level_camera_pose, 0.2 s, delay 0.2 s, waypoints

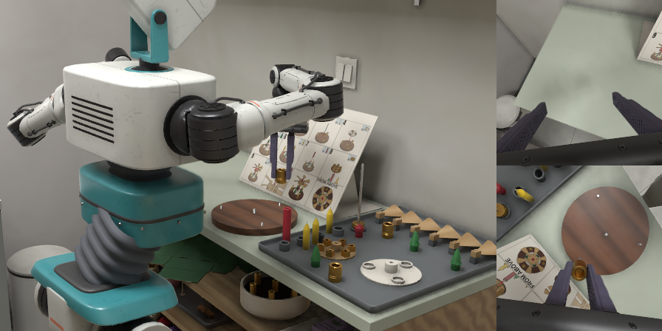R 97 508 1689, 0 100 -1, -98 0 19, 27. L -286 460 1931, 24 87 44, 88 0 -48, 128. Base. Camera 618, 1 28 96, 100 -2 0
R524627672500600499402500519027 L428615733524587544588500452128 B500500500

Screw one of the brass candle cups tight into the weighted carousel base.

R524639673500600500401500517024 L428615733525587543588499452128
